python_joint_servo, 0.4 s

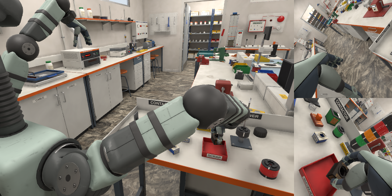R joints 143 47 -5 75 -2 -38 -64, 555 -469 74, 0 1 -100, 91 41 0, 39, tips 13 14 104, 20 66 105, 6 66 105, -8 36 47. L joints 152 -6 8 27 71 -85 -62, 525 199 462, 0 0 -100, -100 0 0, 81, tips 13 10 103, 18 -89 104, 3 -89 105, -11 -90 102. Torso joints 655. Base. Camera -110 -464 521, 83 41 -39, 43 -90 -3
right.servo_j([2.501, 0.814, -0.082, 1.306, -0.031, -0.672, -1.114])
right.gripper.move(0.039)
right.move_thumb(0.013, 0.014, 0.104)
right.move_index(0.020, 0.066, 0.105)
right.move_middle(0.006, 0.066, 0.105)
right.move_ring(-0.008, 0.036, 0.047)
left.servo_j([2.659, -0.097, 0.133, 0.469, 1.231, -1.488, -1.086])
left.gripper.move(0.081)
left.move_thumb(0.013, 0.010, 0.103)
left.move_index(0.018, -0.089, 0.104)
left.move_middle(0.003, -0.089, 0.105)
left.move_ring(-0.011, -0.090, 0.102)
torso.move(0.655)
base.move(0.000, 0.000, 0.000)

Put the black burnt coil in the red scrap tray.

right.servo_j([2.479, 0.823, -0.082, 1.316, -0.044, -0.641, -1.125])
right.gripper.move(0.024)
right.move_thumb(0.014, 0.027, 0.101)
right.move_index(0.020, 0.059, 0.104)
right.move_middle(0.005, 0.058, 0.103)
